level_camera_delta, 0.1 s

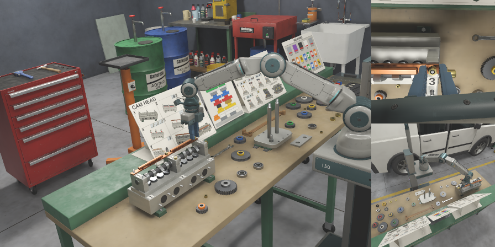R -25 720 1525, 1 100 0, 61 -1 79, 20. Base. Camera 906, -4 40 92, 100 9 0

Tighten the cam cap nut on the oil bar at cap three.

R500500500500500500480 B500500500
